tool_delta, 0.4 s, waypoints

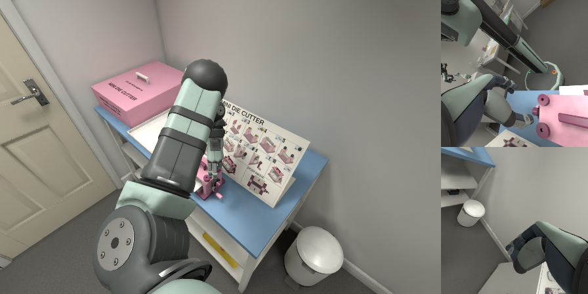R 515 513 -218, 0 100 -1, 55 1 83, 0, tips 18 37 68, 15 38 104, 5 37 62, -9 34 56. L -28 572 452, 0 100 0, -4 0 100, 59, tips 13 -4 104, 20 -75 105, 5 -75 105, -8 -34 55. Base. Head 54 46. Camera 756, 0 72 70, 100 0 0

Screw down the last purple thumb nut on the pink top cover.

R500500500t501500500i499501500m500500500r500500500 L488500489499499464501t500500500i500500500m500500500r500500500 E500500
